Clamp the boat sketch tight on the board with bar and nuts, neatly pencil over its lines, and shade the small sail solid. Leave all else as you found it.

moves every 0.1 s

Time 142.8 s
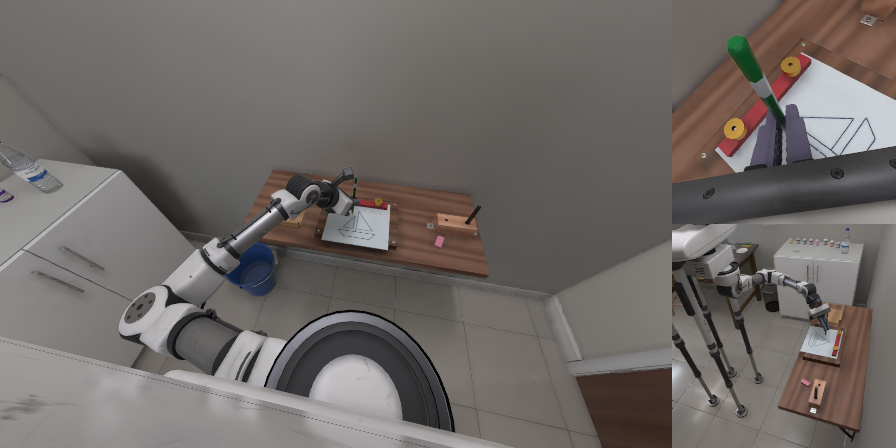C552 R516631375560565547562500421006e423604278

R506500499500499500500
R513500499
R526499498500497500500
R537499498500496500500
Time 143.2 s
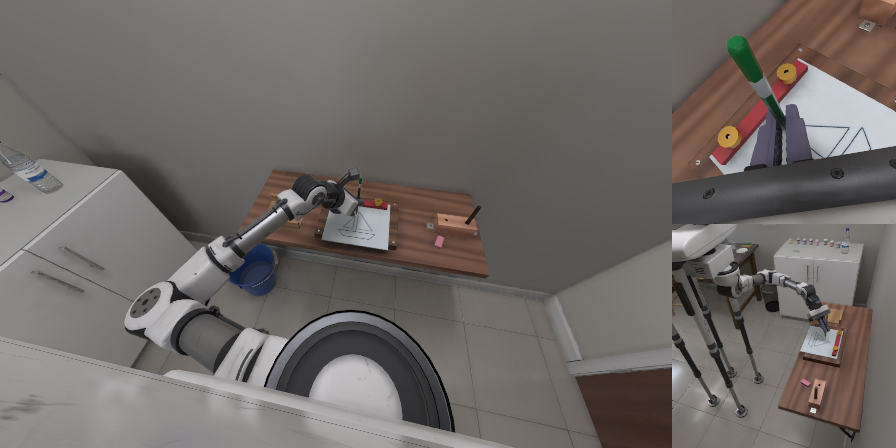C552 R521631374559565548563500423006e425605281

R545498497500495500500e516504530
R548498497500495500500
R550498497500495500500
R550498497500495500500
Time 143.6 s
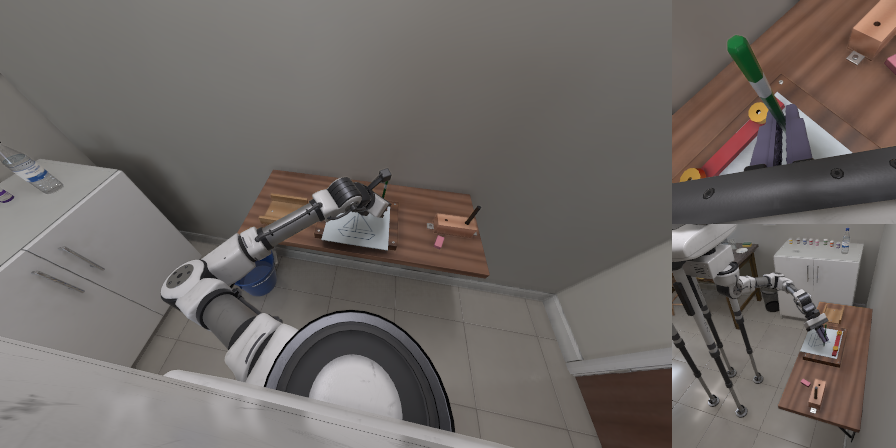C552 R540630374555565552569500427006e433608294

R549498497500495500500e533509537
R549498497500495500500e535508536
R549498497501495500500e539507535
R549498497501495500500e541507533
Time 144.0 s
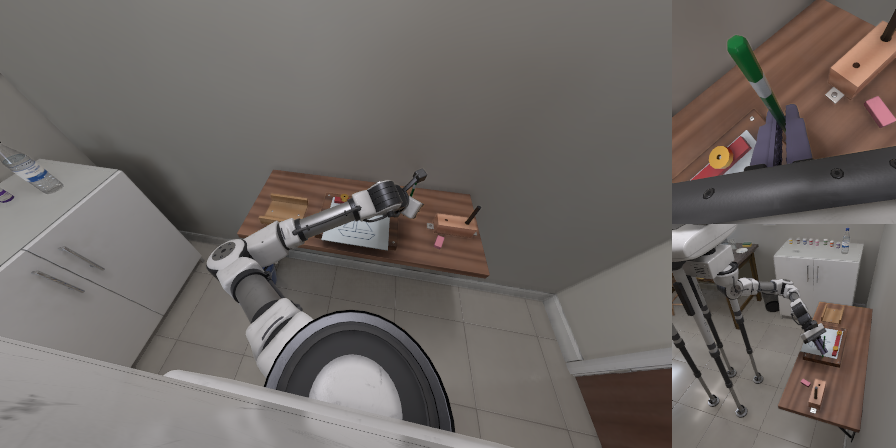C552 R560629373551565556574501432006e447611309

R549498497500495500500e545505532
R549498497500495500500e547503530
R548498496500495500500e547501527
R545500496500495500500e545500523
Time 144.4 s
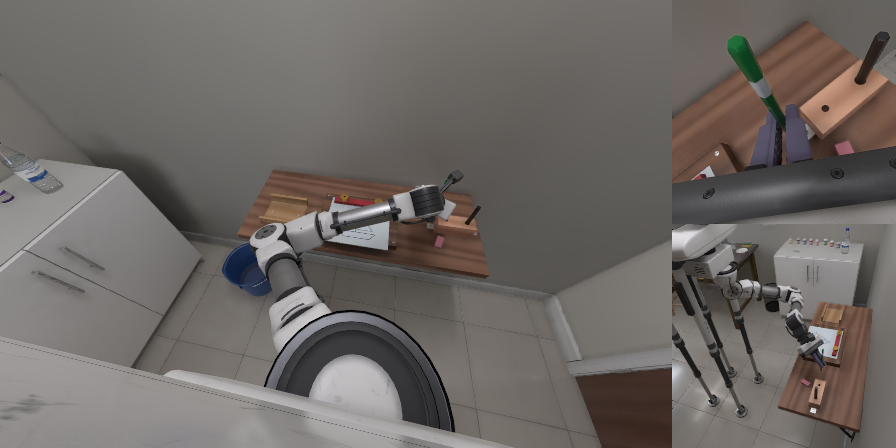C552 R580628372547565560578501438006e466613322

R537502498500496500500e538501516
R528504499501497500500e529502510
R517508499e516504504
R508511499e507505500
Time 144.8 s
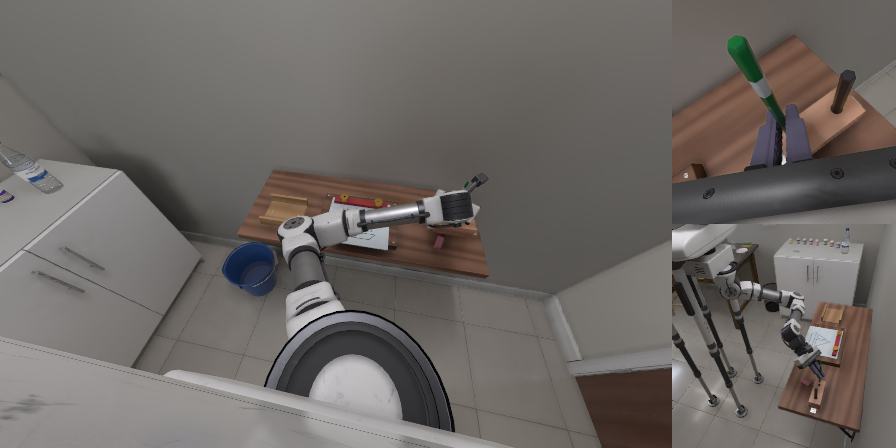C552 R592630371544564562581501441006e479613327

R503513499e501507497
R500513500e499507496
R500512500e498506497
R499510500
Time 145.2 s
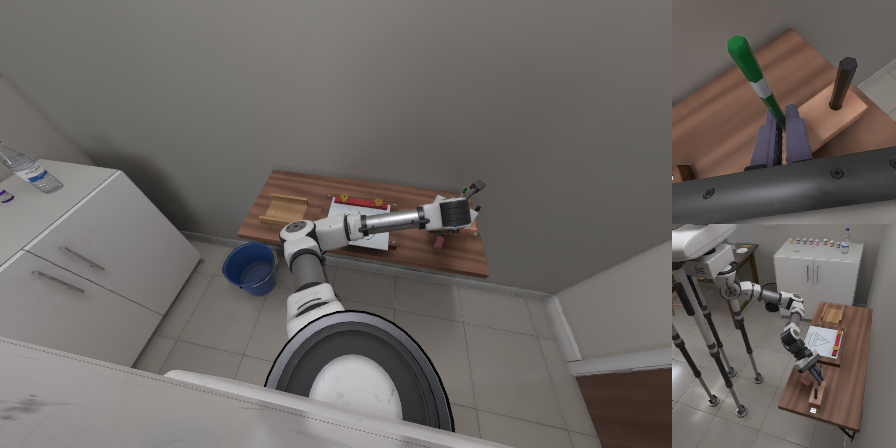C552 R593635371544564562581501441006e479616326

R500508500
R500505500
R500503500
hold
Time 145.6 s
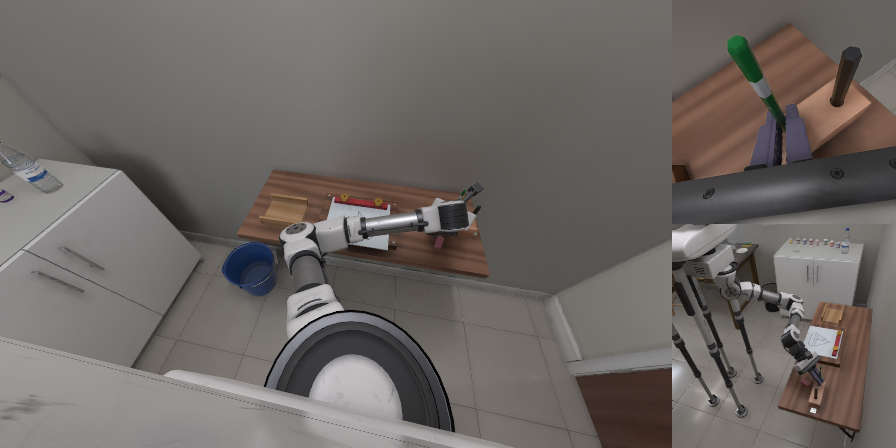C552 R593637371544564562581501441006e479617325

hold
hold
R500502500
R500504500
R500507500
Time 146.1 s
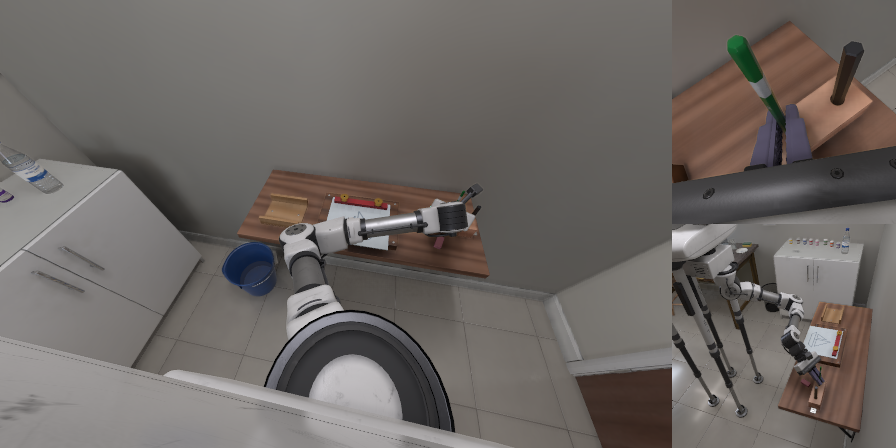C552 R593639371544564562581501441006e479617325

R500508500
R500507500
R500505500
hold
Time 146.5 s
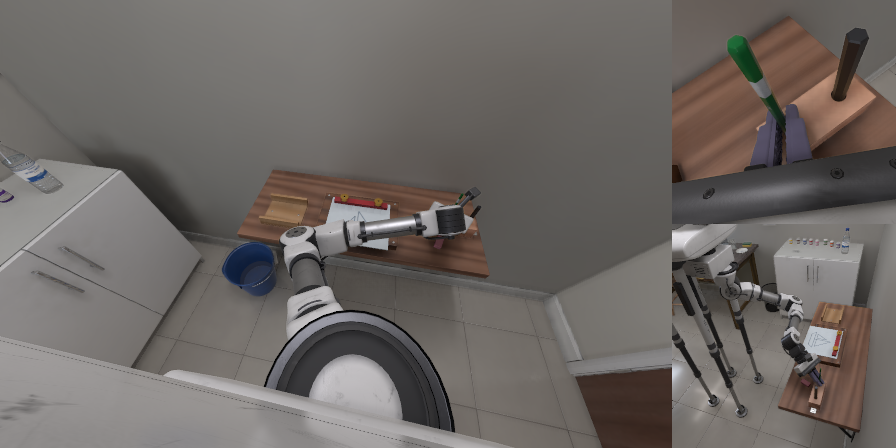C552 R593641371544564562581501441006e479619324

hold
hold
R500500500499500500520
hold
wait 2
